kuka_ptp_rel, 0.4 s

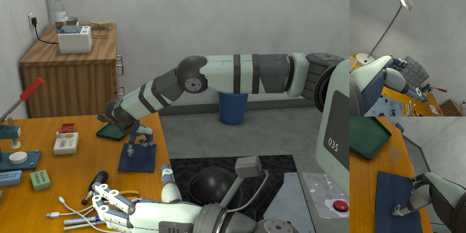R joints 94 14 -15 46 38 -64 92, 489 -503 13, 1 0 -100, -79 -62 -1, 57, tips 12 -5 104, 13 93 102, 5 37 62, -9 34 55. L joints 138 47 13 128 -45 27 7, 523 110 334, 32 -95 3, -95 -32 4, 81, tips 13 10 103, 18 -89 104, 3 -89 105, -11 -90 102. Torso joints 655. Camera 527 520 628, -13 -89 -44, -99 14 0

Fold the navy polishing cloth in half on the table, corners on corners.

R: PTP_REL {A1 -0.18, A2 0.01, A3 -0.04, A4 -0.22, A5 -0.07, A6 -0.11, A7 0.01}
R: GRIP(9.3)
R: SET_thumb({thumb_x 2.0, thumb_y 36.4, thumb_z -1.6})
R: SET_index({index_x 0.4, index_y -38.6, index_z 5.0})
R: SET_middle({middle_x 0.0, middle_y -0.1, middle_z -2.9})
R: SET_ring({ring_x 0.0, ring_y 0.0, ring_z -3.1})
L: PTP_REL {A1 -0.09, A2 -0.11, A3 0.07, A4 -0.13, A5 0.04, A6 0.04, A7 0.11}
